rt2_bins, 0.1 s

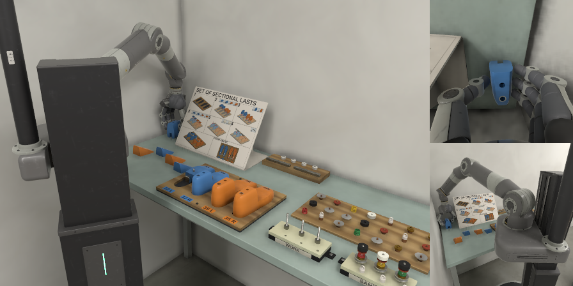R 643 -406 57, 5 3 -100, 86 51 6, 47, tips 0 -37 176, 30 34 178, 0 34 178, -30 33 178. Base. Camera -1132 -25 709, 88 -29 -38, -32 -95 1

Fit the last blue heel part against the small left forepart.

0 128 129 128 128 128 128 183 128 127 129 128 128 128 128 128 128 128 129 129 128 128 128
